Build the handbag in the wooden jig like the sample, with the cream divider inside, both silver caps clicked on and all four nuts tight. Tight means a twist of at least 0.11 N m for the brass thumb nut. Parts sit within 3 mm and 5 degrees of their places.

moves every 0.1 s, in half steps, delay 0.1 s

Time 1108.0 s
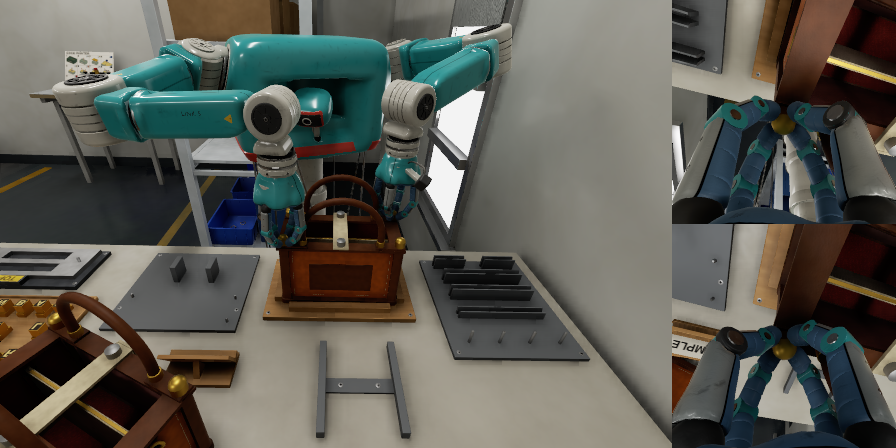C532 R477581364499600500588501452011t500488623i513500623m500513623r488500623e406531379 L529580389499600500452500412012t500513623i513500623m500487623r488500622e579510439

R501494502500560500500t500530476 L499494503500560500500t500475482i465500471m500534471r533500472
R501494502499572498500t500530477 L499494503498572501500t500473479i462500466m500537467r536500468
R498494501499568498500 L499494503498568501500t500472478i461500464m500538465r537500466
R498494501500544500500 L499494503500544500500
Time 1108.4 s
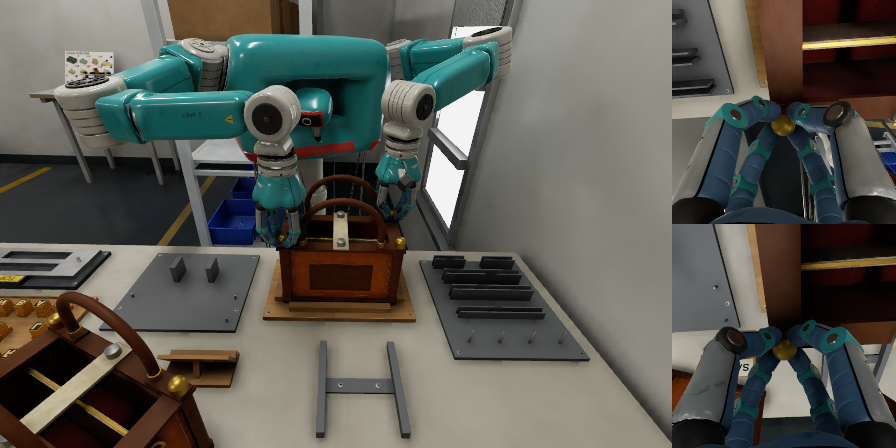C532 R477581364499600500560501420011t500488623i512500623m500513623r488500623e407532379 L529580389500600500420500440011t500512622i513500623m500488623r488500622e580511439

Rt500524484i469500476m500468476r531500476 Lt500478484i468500475m500531475r530500476
Rt500509496i488500494m500487494r512500494 Lt500492496i487500494m500512494r512500494
Rt500499500i501500500m500501500r499500500 L499494503t500501500i501500500m500499500r499500500
Rt500498500i502500500m500502500r498500500 Lt500502500i502500500m500498500r498500500
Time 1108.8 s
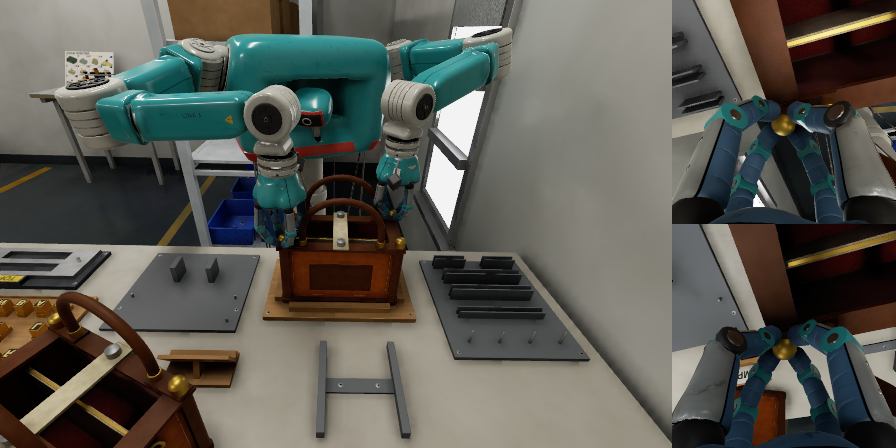C532 R477581364499600500550501413012t500488624i513500623m500513623r487500623e407532379 L529580389500600500413500450013t500513623i513500623m500487623r487500623e580511439

Rt500497499i503500499m500503499r497500499 Lt500503500i503500500m500497500r497500500
Rt500497499i503500499m500503499r497500499 Lt500503499i503500499m500497499r497500499
Rt500492499i507500499m500508499r493500499 Lt500507500i507500500m500493500r493500500
Rt500494500m500506500r494500500 Lt500505500i506500500m500494500r494500500
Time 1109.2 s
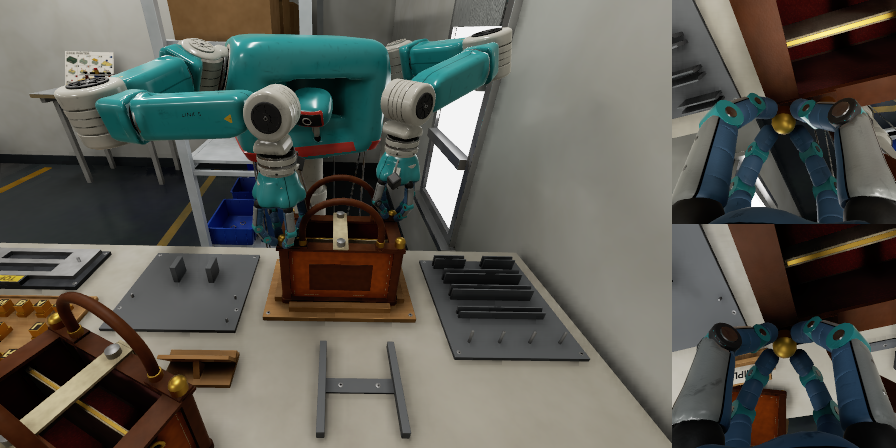C532 R477581364499600500549501413019t500484623i517500623m500517623r484500623e407532379 L529580389500600500413500451020t500517622i517500623m500483623r484500623e580511439

Ri504500501 Li504500500
Rm500501501 Lm500498500
R500498504500496500500 L499498503500496500500t500501500
R500498504500470500500 L499498503500470500500
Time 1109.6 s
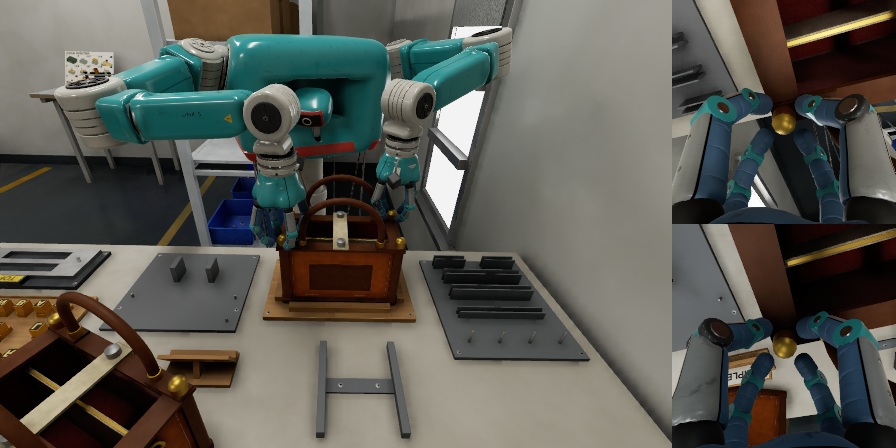C532 R477581364499600500550501413030t500478623i522500623m500522623r479500623e407532379 L529580389500600500413500450029t500521623i521500623m500478623r479500623e580511439

R501498502500442500500 L499498503500442500500
R500496500500428500500 L501496502500428500500
R499496503500432500500 L500496500500432500500
R499496503500458500500 L498496501500458500500
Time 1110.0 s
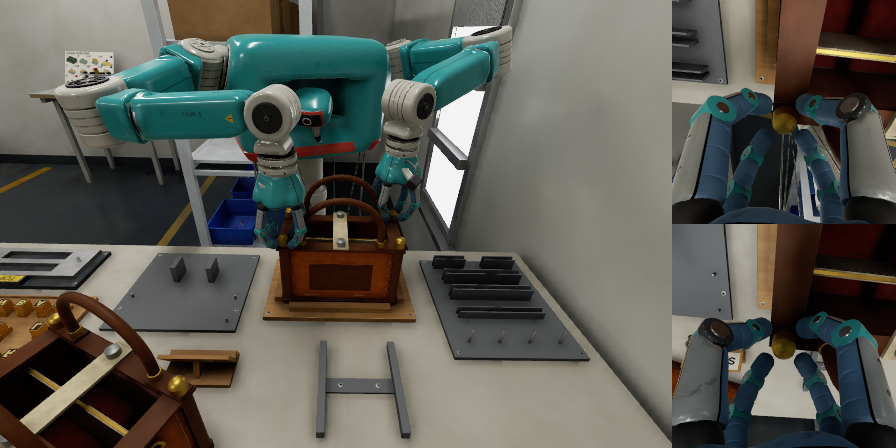C532 R477581364499600500581501442030t500478623i522500623m500522623r479500623e407532379 L529580389500600500442500419030t500522623i521500623m500478623r478500623e580511439

hold
hold
Rt500504500i495500500m500495500r503500501 Lt500497500i496500500m500504500r503500500
Rt500505500i494500500r504500501 Lt500496500i495500500m500505500r504500500
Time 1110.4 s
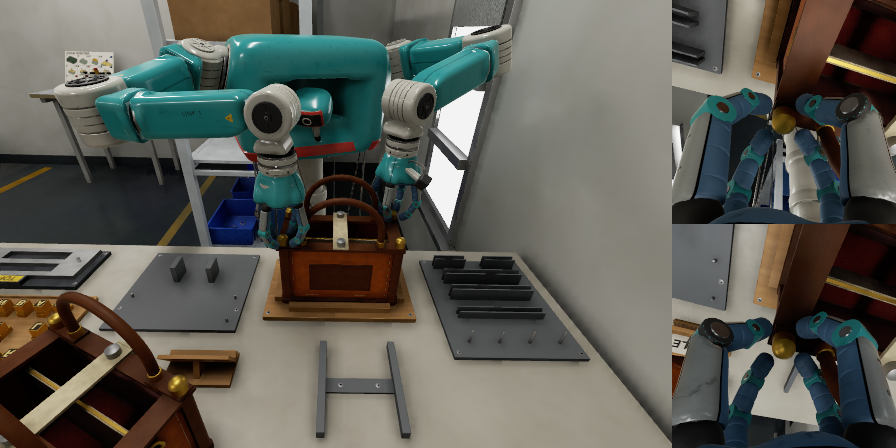C532 R477581364499600500588501452030t500478623i522500623m500522623r479500623e407532379 L529580388499600500452500412030t500522623i521500623m500478623r478500623e579510439

Rt500505500m500494500 Lr504500500
Rt500505500i494500500m500494500r506500500 Lt500496500i495500500m500505500r504500500
Rt500505500i494500500m500494500r506500500 Lt500496500i495500500m500505500r504500500
Rt500505500i494500500m500494500r506500500 Lt500496500i495500500m500505500r504500500
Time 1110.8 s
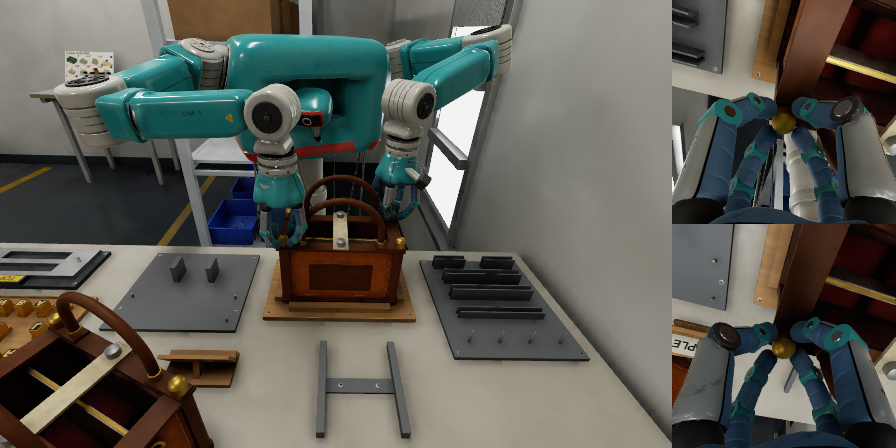C532 R477581364499600500588501452018t500484623i516500624m500516624r483500624e407532379 L529580389499600500452500412020t500517623i516500623m500483623r483500623e579510439

Rt500501500i497500499m500497499r503500499 Lt500496500i494500500m500506500r505500500
Rt500512493i482500489m500481489r519500489 Lt500499500i500500499m500500499r505500500
Rt500523484i468500475m500467474r533500475 Lt500495497i490500495m500510495r508500496
Rt500529476i461500462m500459461r540500462 Lt500484490i474500482m500526482r524500484
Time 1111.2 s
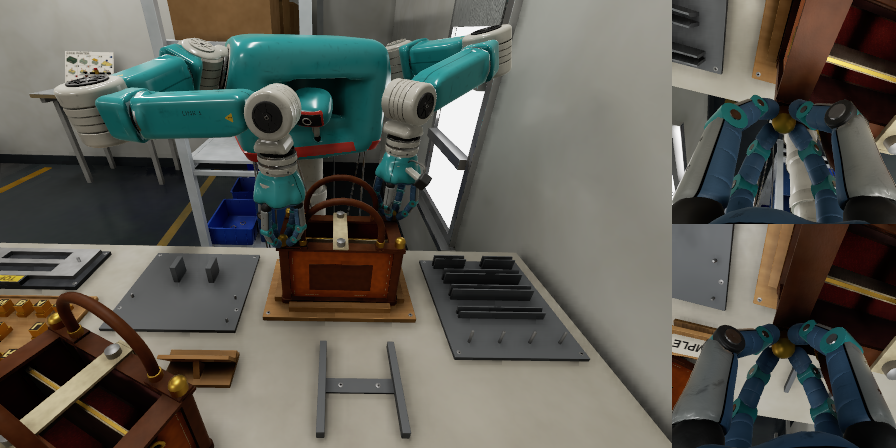C532 R477581364499600500588501452014t500487623i513500623m500514624r486500624e407532379 L529579389499600500452500412016t500515623i515500624m500485624r485500624e579510439

Ri462500464m500460462r539500463 Lt500478486i467500476m500533476r530500477
Rt500527478i463500465m500461463r539500464 Lt500480487m500531477
R498494501500504500500t500526479i463500466 L499496503500504500500t500478485i466500474m500533474r532500475
R499494503500530500500 L499494503500530500500t500476482i464500469m500536469r535500470
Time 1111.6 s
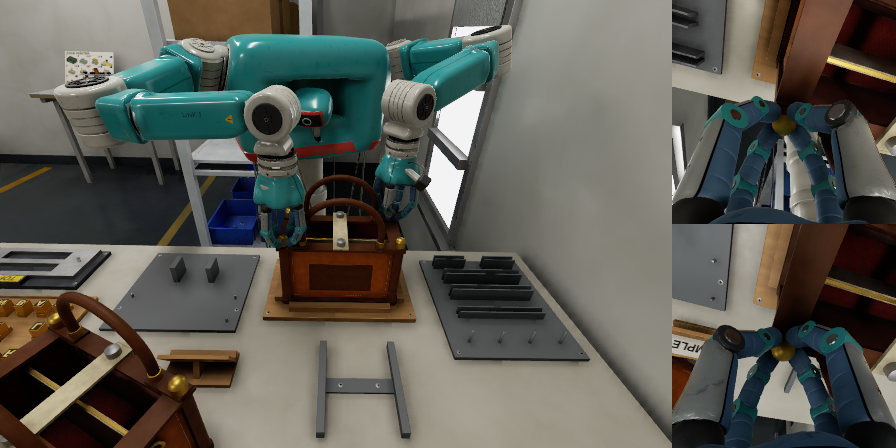C532 R477581364499600500587501451011t500488622i511500622m500513623r486500623e407532379 L529580388499600501451500413012t500513622i512500623m500487623r487500622e579510439

R499494503500558500500 L501494502498558501500t500474480i462500465m500539465r537500466
R499494503500570500500e502498499 L499494503498570501500t500476482i464500469m500536469r535500470
R499494503498566501500 L499494503500566500500t500475482i464500468m500536468r535500469
R499492503498542501500 L497492503500542500500t500474480i463500466m500537466r537500466
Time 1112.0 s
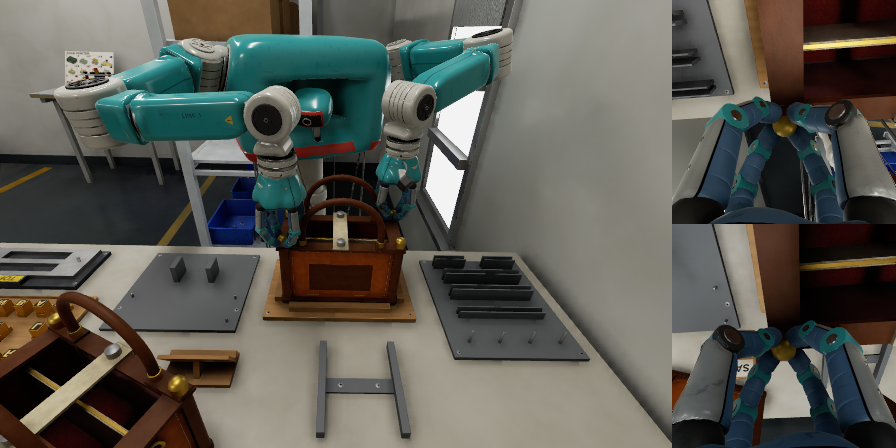C532 R477582364499600500560501420011t500488622i512500622m500512622r488500622e407532379 L529580388500600500420500440011t500512622i512500622m500488622r487500622e580512439

R499492503500516500500 L497492503500516500500
hold
L500494504
hold
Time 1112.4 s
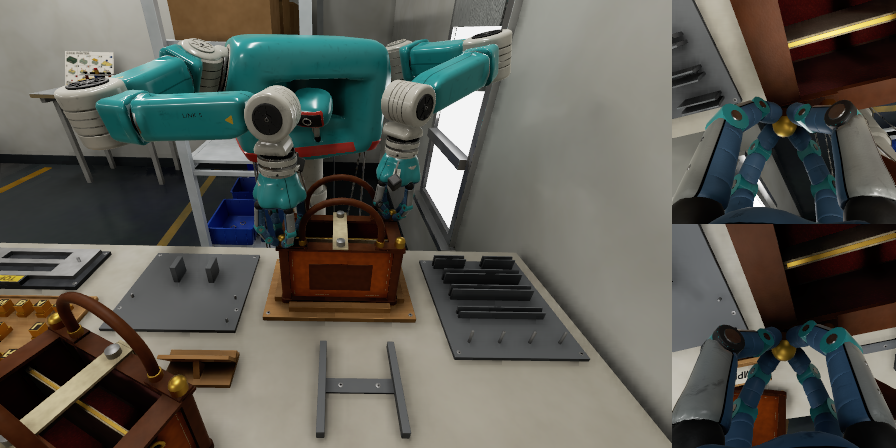C532 R477581364499600500550501413011t500488622i512500622m500512622r488500622e407532379 L529580388500600501413500450011t500512621i511500622m500488622r487500622e580512439

hold
hold
Rt500515491i478500486m500477485r522500486 Lt500486492i478500486m500522486r522500486
Rt500499500i499500500m500499500r501500500 Lt500500501i499500500m500501500r501500500
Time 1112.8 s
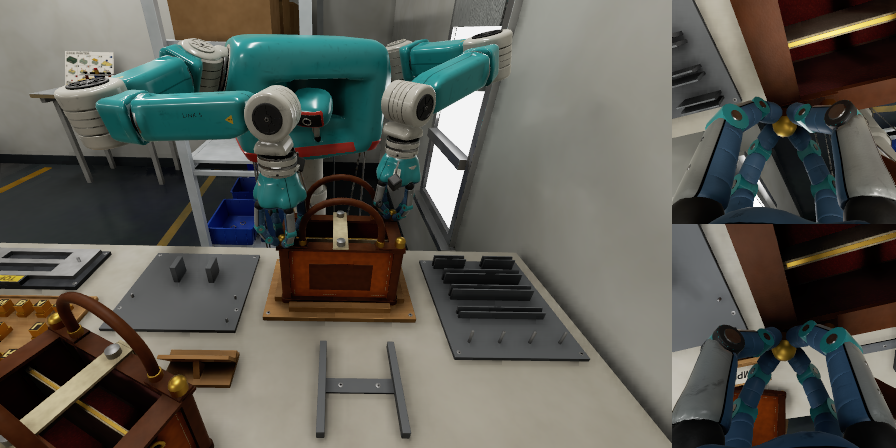C532 R477581364499600500550501413011t500488622i512500622m500512622r488500622e407532379 L529580388500600501413500450011t500512622i511500622m500488622r487500622e580512439

Rt500499500i501500500m500501500r499500500 Lt500502500i501500500m500499500r499500500
Rt500498500i502500500m500502500r498500500 Lt500503500i502500500m500498500r498500500
Rt500497499i503500499m500503499r497500499 Lt500503499i503500499m500497499r497500499
Rt500494499i506500499m500506499r494500499 Lt500505499i507500499m500494499r495500499
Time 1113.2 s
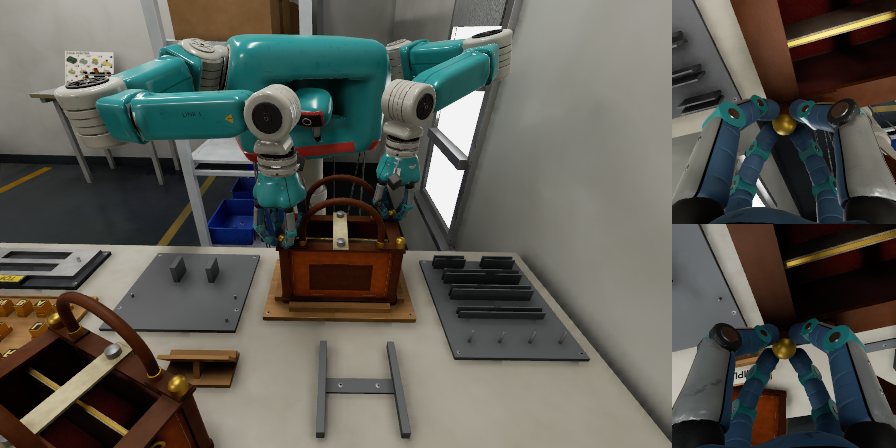C532 R477581364499600500549501413017t500485622i515500623m500516623r485500623e407532379 L529580389500600501413500451018t500516622i515500623m500485623r484500623e580512439

Rt500493500i507500499m500507499r493500499 Lt500506501i508500500m500493500r494500500
Rt500495501i506500500m500505500r495500500 Lt500504501i506500501
Rt500498501i503500501r497500501 Lm500497501r497500501
Rm500501501 Li501500500
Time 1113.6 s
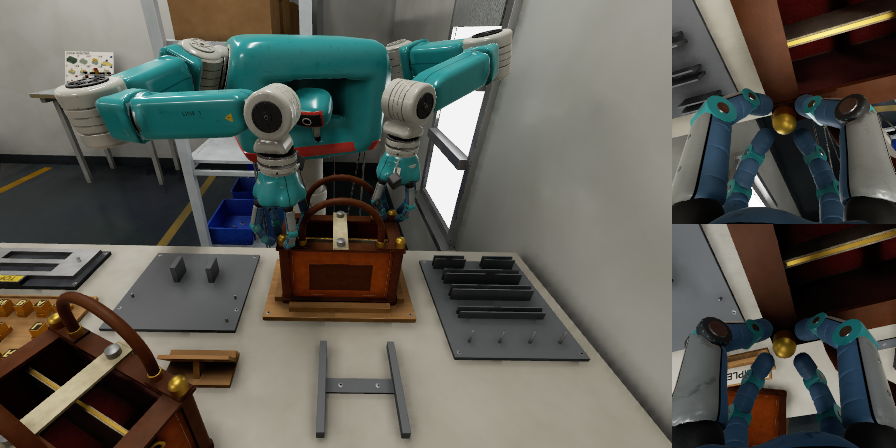C532 R477581364499600500549501413029t500478623i521500622m500521622r479500622e407532379 L529580389500600500413500451029t500521623i522500623m500479623r479500623e580512439

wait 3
R499498503500470500500 L498498501500470500500
R499498503500438500500 L498498501500438500500
R500496500500428500500 L499496503499428498500
R500496500500432500500 L499496503499434498500
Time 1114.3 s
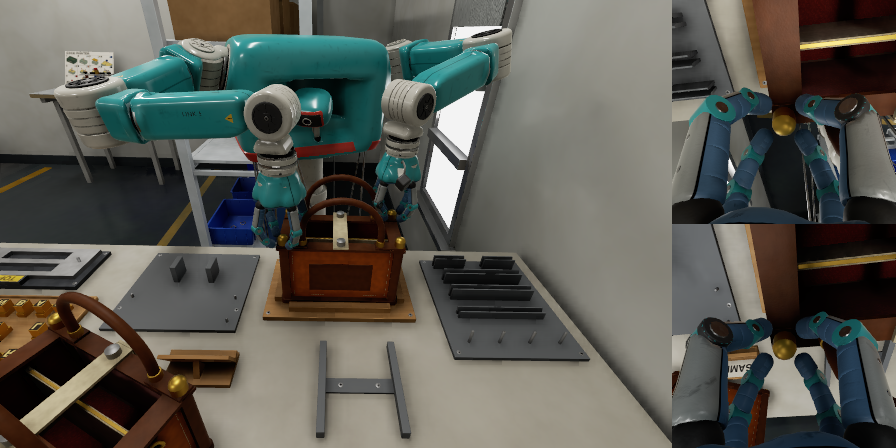C532 R477581364499600500568501427030t500479623i522500623m500522623r478500623e407532379 L529580388499600501427500432030t500521623i522500623m500478623r478500623e580512439

R499498503500458500500 L499496503500458500500
R499498503500486500500
hold
Rt500503500i496500500m500495500r504500500 Lt500496500i496500500m500505500r504500500
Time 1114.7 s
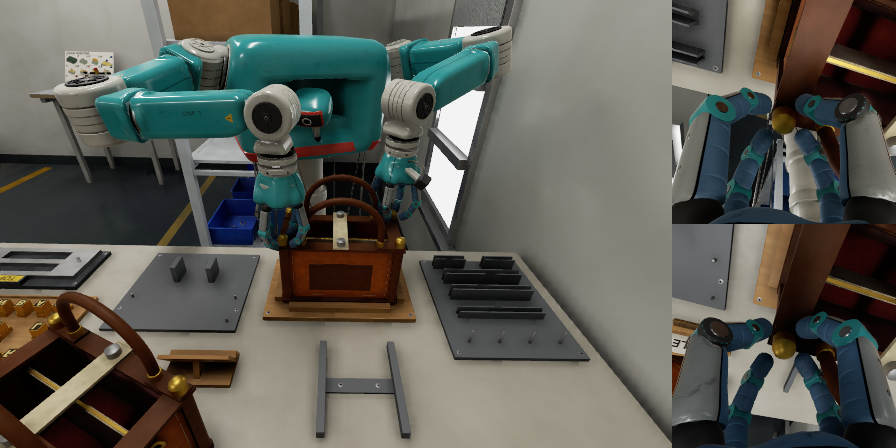C532 R477581364499600500588501453030t500479623i522500623m500522623r478500623e407532379 L529580389500600501452500412030t500521623i522500623m500478623r478500623e579511439

Rt500504500i495500500r505500500 Lm500506500r505500500
Rt500504500i495500500m500495500r505500500 Lt500495500i496500500r505500500
Rt500504501i494500500m500494500r506500500 Lt500495500i495500500m500506500r505500500
Rt500504501i495500500m500494500r506500500 Lt500495500i495500500m500506500r505500500
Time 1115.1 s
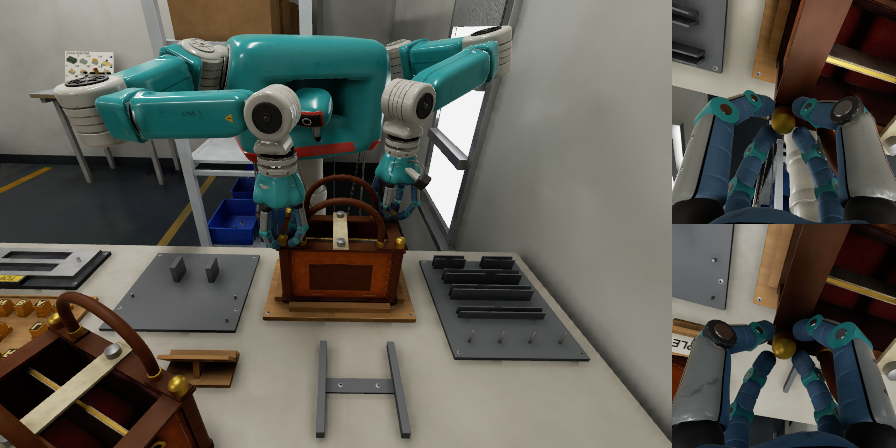C532 R477581364499600500588501452022t500482623i518500623m500518623r482500623e407532379 L529580389500600500452500412021t500518623i519500623m500483624r482500623e579511439

Rt500505500i494500500m500494500r506500500 Lt500495500m500506500r505500500
Rt500506500i494500500m500498500r504500500 Lt500501500i495500500m500501499r506500500
Rt500502499i497500499m500496499r503500499 Lt500494497i492500496m500511495r509500496
Rt500513492i481500488m500480488r520500488 Lt500482489i476500484m500527482r524500484
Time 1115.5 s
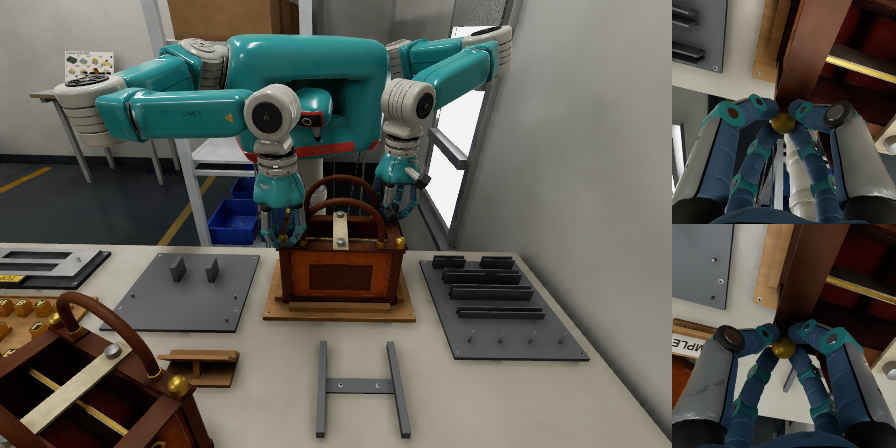C532 R477581364499600500588501452015t500486624i514500625m500515624r485500625e407531379 L529579389500600500452500412016t500515624i515500624m500485624r486500624e579511439

Rt500523483i467500473m500466473r534500473 Lt500473480i464500469m500538467r536500468
R498498501500506500500t500530476i461500462m500459461r540500461 L500496500500504500500t500471477i462500465m500540462r538500463
R499494503500532500500t500528478i462500464m500461463r539500463 L499494503498530501500t500472478i463500466m500539463r537500465
R499494503500560500500 L499494503498560501500t500473479i464500467m500539464r536500466
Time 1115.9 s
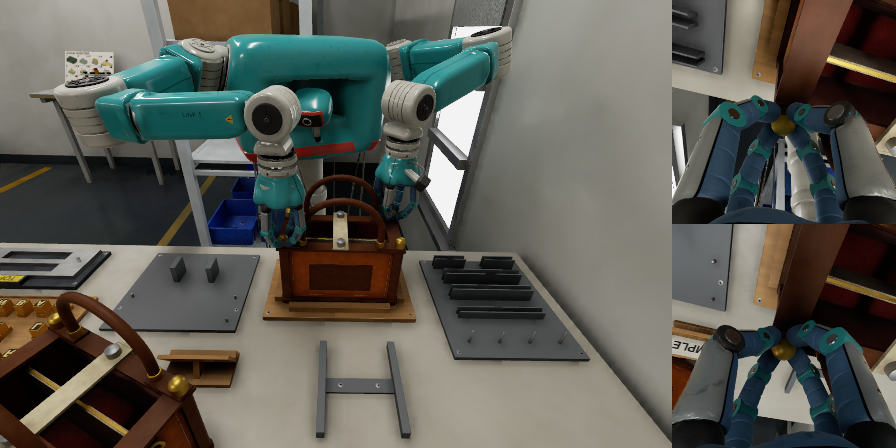C532 R477581364499600500586501448011t500488622i512500623m500512623r487500623e407532379 L529580388500600501448500414011t500512622i513500622m500488623r488500622e579511439

R499494503498572501500r538500464 L499494503500572500500
R499494503497570499500e502498499 L499494503500570500500
R498494501499544498500 L501494502500544500500
Lt500474480i461500466r534500470
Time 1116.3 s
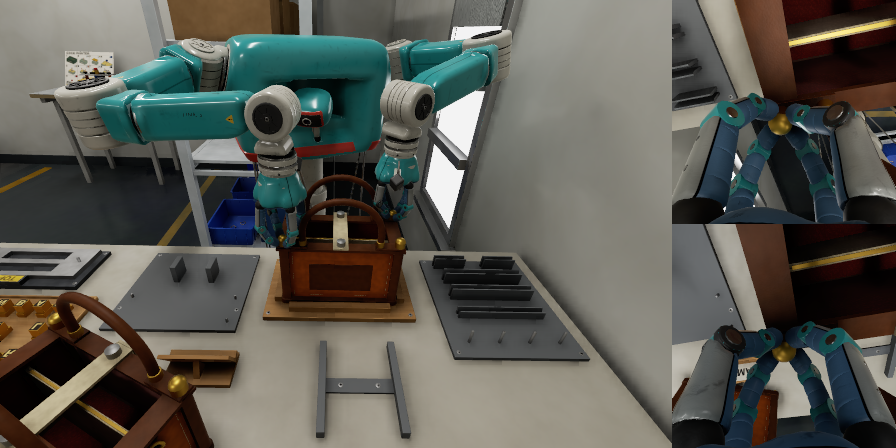C532 R477581364499600500552500415011t500490621i510500622m500514623r486500623e407532379 L529580389500600501414500448010t500511622i515500622m500487623r490500621e580512439

Rt500524481i465500467 L503496501498504501500
hold
hold
Rt500519487i471501477m499466474r533501475 Lt500479486i467500476m501532476r526500480
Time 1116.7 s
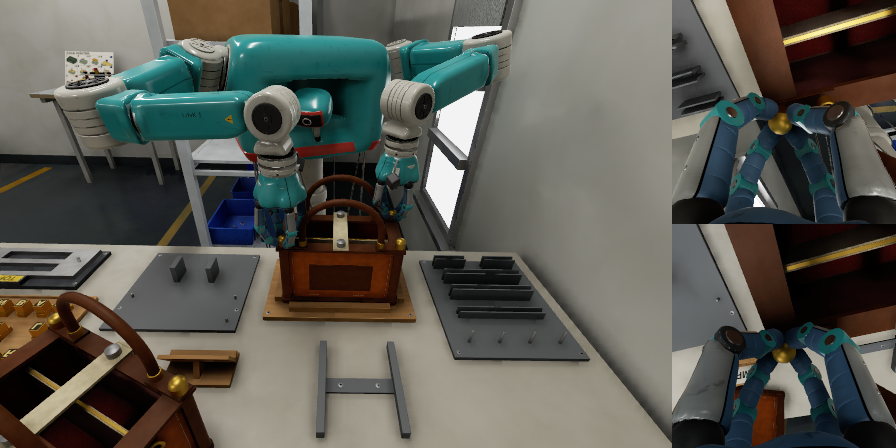C532 R477581364500600500550500413011t500490621i510500622m500514623r486500623e406532379 L529580389500600500413500451010t500511622i516500623m500488623r491500621e580512439

Rt500507496i489500494m500486494r513500494 Lt500492496i487500494m500513494r510500495
Rt500499500i501500500m500501500r499500500 Lt500501500i501500500m500499500r499500500
Rt500498500i502500500m500502500r498500500 Lt500502500i501500500m500498500r498500500
Rt500497499i503500499m500502499r497500499 Lt500503499i502500499m500497499r497500499
Rt500497499i503500499m500503499r497500499 Lt500503499i503500499m500497499r497500499
Rt500492500i507500499m500506499r495500499 Lt500506500i505500500m500493500r493500500
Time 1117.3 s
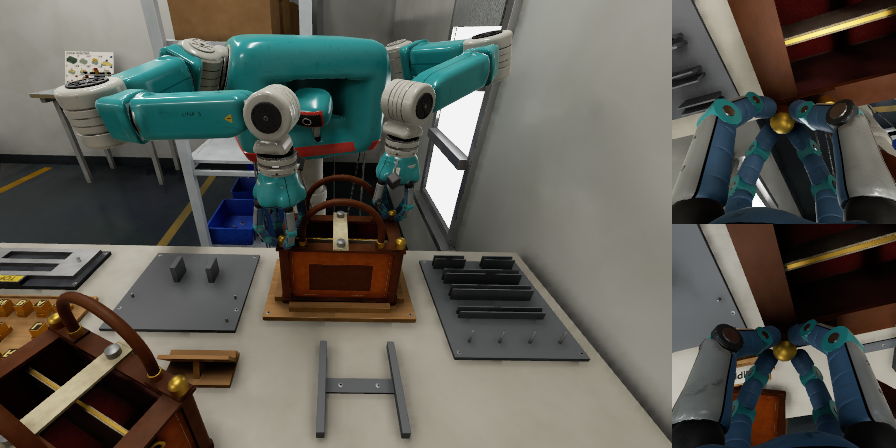C532 R477581364499600500549500413017t500487622i514500623m500517624r483500623e406532379 L529580389500600500413500451017t500515623i517500623m500485623r487500622e580512439

Rt500491501i508500500m500505500r495500500 Lt500506500i504500500r492500500
Rt500494501m500503500 L499496503t500504501i502500501r493500501
Rt500498501i503500501 Lm500498500r496500501
Lr499500501
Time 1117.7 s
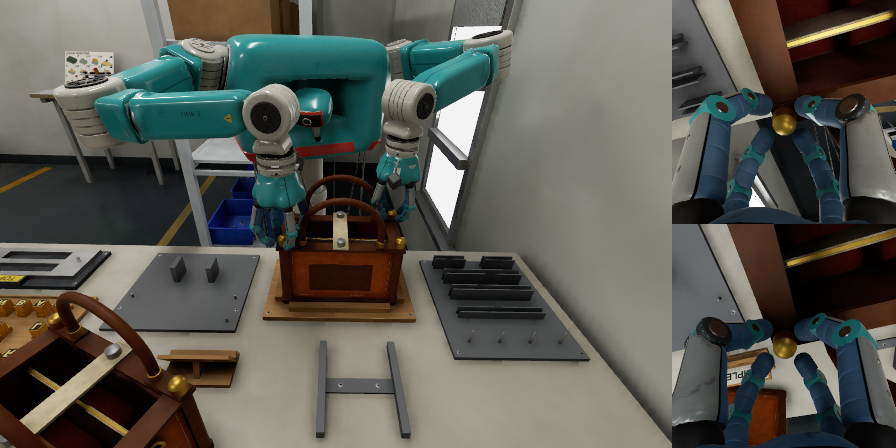C532 R477581364499600500549500413030t500478622i521500622m500522623r479500623e406532379 L529580388499600500413499451029t500521622i521500623m500479623r479500622e580512439

hold
hold
L499498503500468500500e495492498
L499498503502438499500
L500496500500428500500
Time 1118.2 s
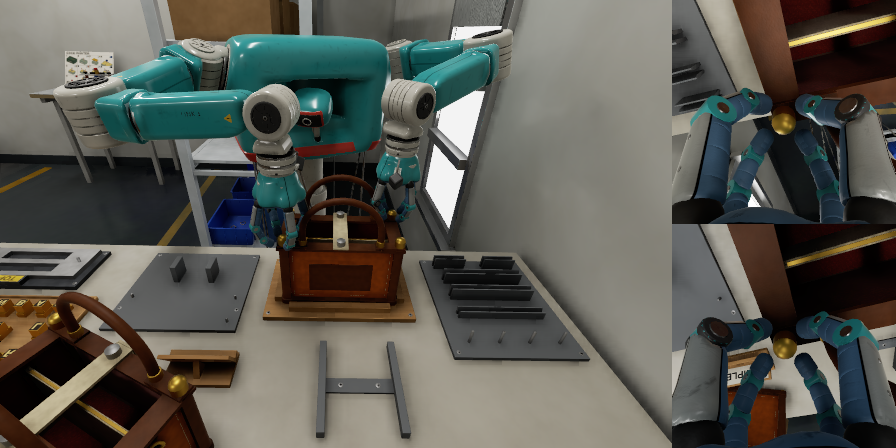C532 R477581364499600500549500413030t500478623i522500623m500522623r478500623e406532379 L529580389499600500418499443029t500521623i521500623m500478623r478500623e580511439

L500496500500434500500
L499496503500458500500
hold
hold
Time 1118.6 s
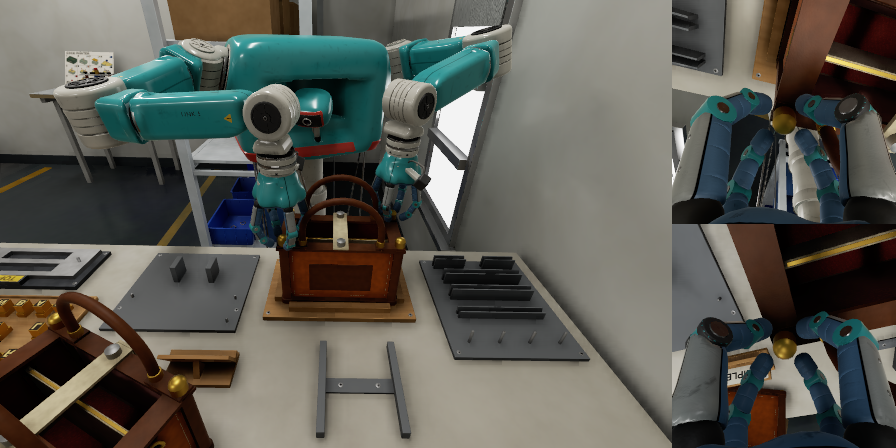C532 R477581364499600500549500413030t500478623i522500623m500522623r478500623e406532379 L529580389499600500451500413029t500521623i521500623m500478623r478500623e579510439

L501498502t500496500i495500500m500504500r504500500
Lm500505500r505500500
Lt500495500i494500500r505500500
Lt500495500i494500500m500505500r505500500
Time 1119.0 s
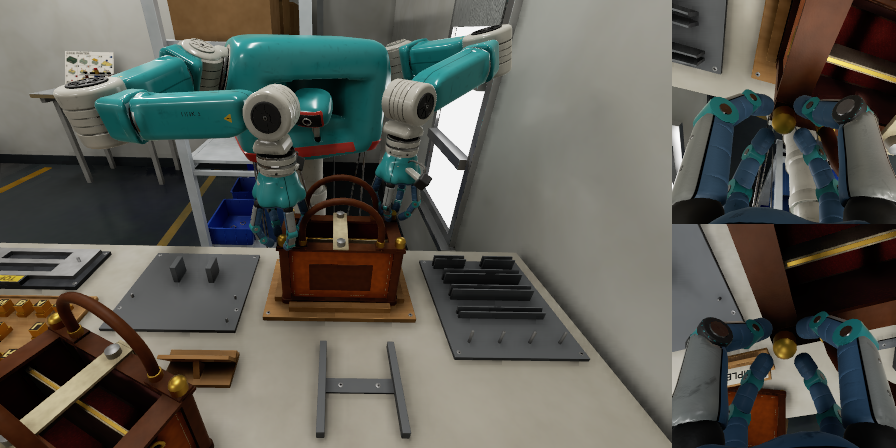C532 R477581364499600500549500413030t500478623i522500623m500522623r478500623e406532379 L529580389499600500452500412025t500519623i519500623m500480623r480500623e579510439

Lt500495500i494500500m500505500r505500500
Lt500495500i494500500m500505500r505500500
Lt500501500i499500499m500505500r505500500
Lt500494497i490500495m500509496r509500496
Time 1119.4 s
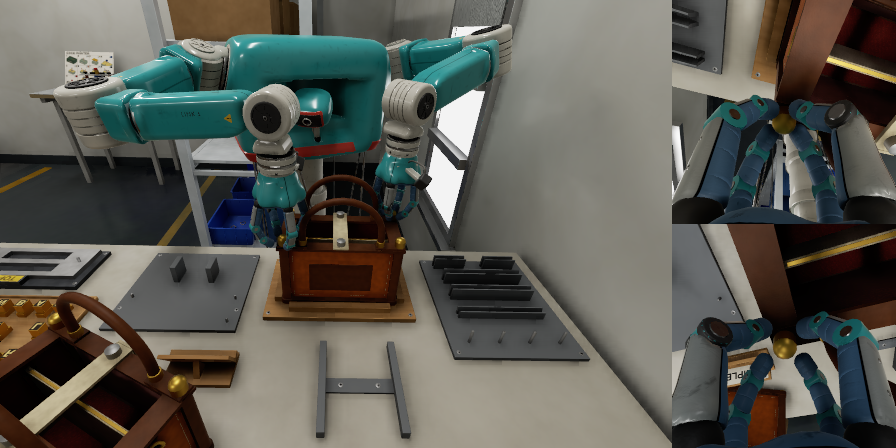C532 R477581364499600500549500413030t500478623i522500623m500522623r478500623e406532379 L529580389499600500452500412016t500514624i514500624m500485624r485500624e579510439

Lt500482489i473500482m500525483r525500483
Lt500472480i462500468m500536469r536500469
L498496501500504500500t500471477i460500462m500537464r538500464
L499494503500530500500t500472478i461500464m500537466r537500465
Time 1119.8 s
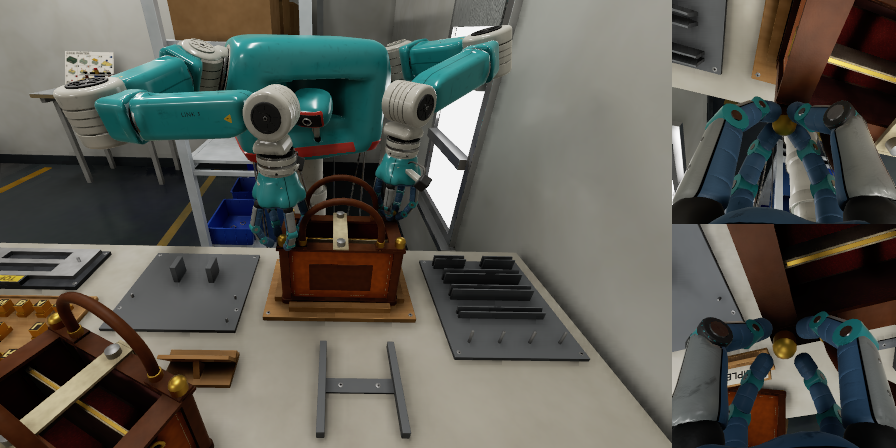C532 R477581364499600500549500413030t500478623i522500623m500522623r478500623e406532379 L529580389499600500451500413011t500512622i512500623m500488622r488500623e579510439

L499492503500558500500i462500464r537500466
L499492503500572500500t500473479
L499492503498570501500
L497492503498546501500
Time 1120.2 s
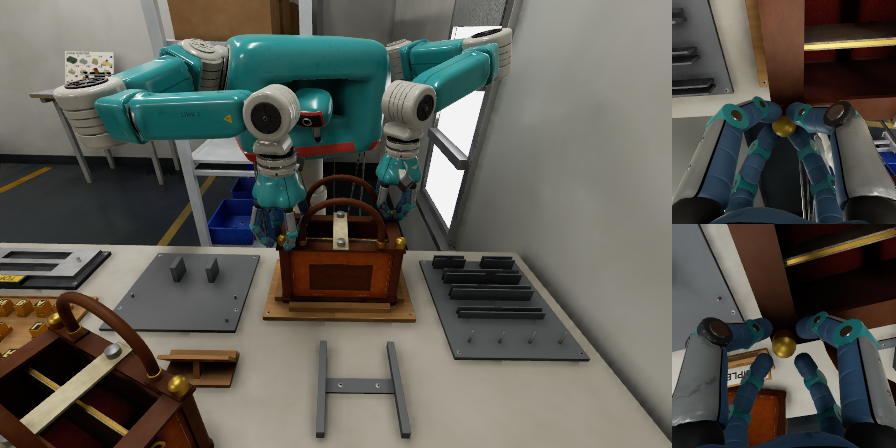C532 R477581364499600500549500413030t500478623i522500623m500522623r478500623e406532379 L529580388500600501420500440011t500512622i512500623m500488622r487500622e580512439

L497494503
Lt500476481i465500468m500538465r540500464
hold
hold
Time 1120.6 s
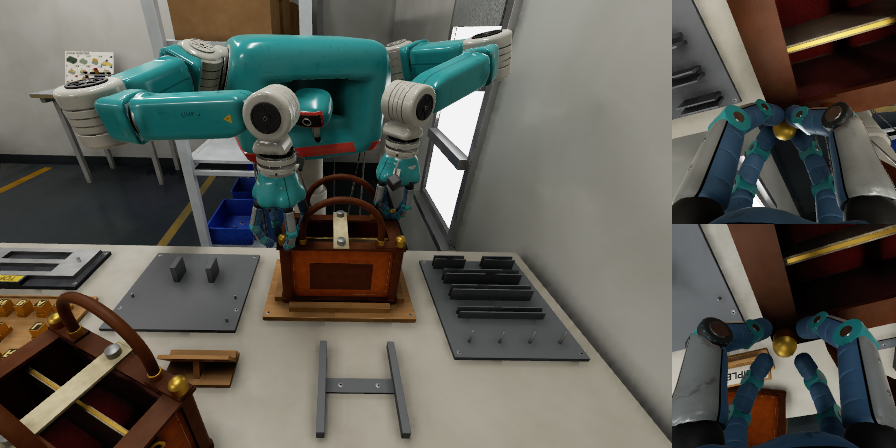C532 R477581364499600500549500413030t500478623i522500623m500522623r478500623e406532379 L529580388500600500413500451010t500510621i509500622m500486623r485500623e580512439

Lt500481487i472500478m500532476r533500475
Lt500493496i489500494m500513494r513500494
Lt500501500i501500500m500499500r499500500
Lt500502500i502500500m500498500r498500500
Lt500503499i502500499m500498499r497500499
Lt500503499i502500499m500497499r497500499
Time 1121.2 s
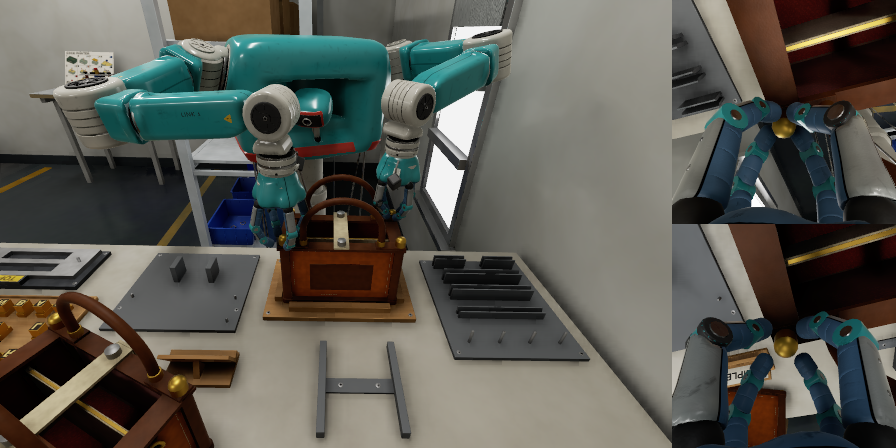C532 R477581364499600500549500413030t500478623i522500623m500522623r478500623e406532379 L529580388500600500413500451016t500513622i513500623m500483624r483500624e580512439

Lt500508501i508500500m500495500r495500500
Lt500508501i510500500m500495500r496500500
Lt500506501m500497500
Li504500501r499500500
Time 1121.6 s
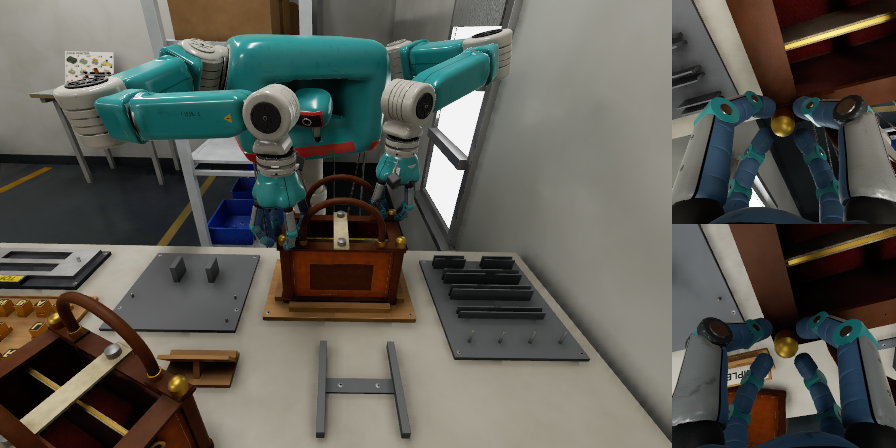C532 R477581364499600500549500413030t500478623i522500623m500522623r478500623e406532379 L529580389499600500413500451028t500520622i520500622m500479623r479500623e580512439

Lt500501501
hold
Li499500500
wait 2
L501496502500470500500
L501496502500438500500
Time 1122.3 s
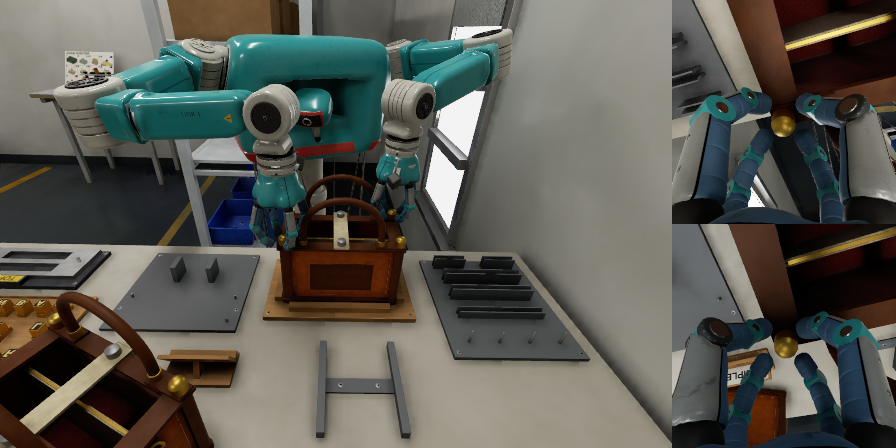C532 R477581364499600500549500413030t500478623i522500623m500522623r478500623e406532379 L529580389499600500414500448030t500522623i522500623m500478623r478500623e580512439

L499498503500428500500
L499498503500432500500
L498496501500458500500
hold
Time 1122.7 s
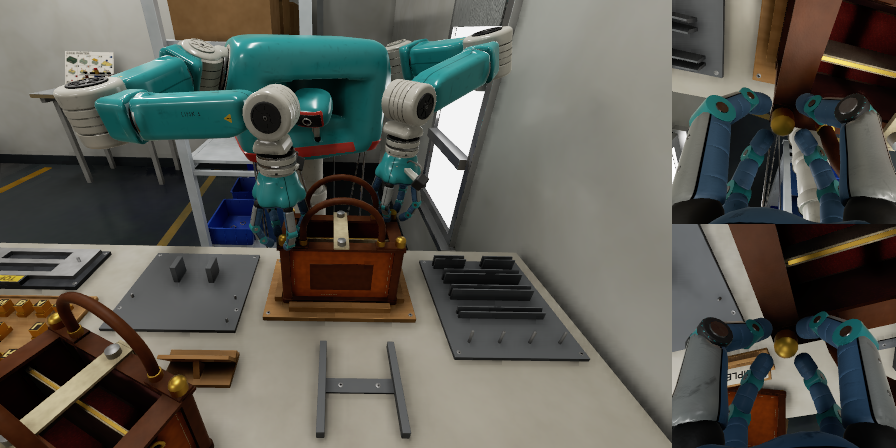C532 R477581364499600500549500413030t500478623i522500623m500522623r478500623e406532379 L529580389499600500450500413030t500522623i522500623m500478623r478500623e580511439

hold
Lt500495500i496500500m500504500r504500500
Li495500500r505500500
Lt500495500i495500500m500504500
